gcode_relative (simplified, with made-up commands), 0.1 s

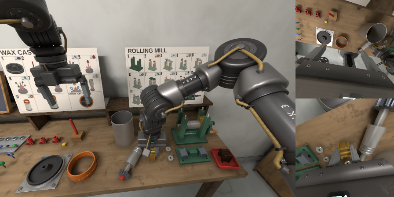R 430 -54 34, 0 -1 -100, 10 99 -1, 30. L 486 227 293, 0 0 -100, 0 -100 0, 110. Base. Camera 140 -9 498, 85 -8 -52, -10 -100 0

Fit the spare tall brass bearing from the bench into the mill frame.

T1 G91 G1 X0.4 Y-1.1 Z10.4 A0.0 B0.1 C0.2 S0.0
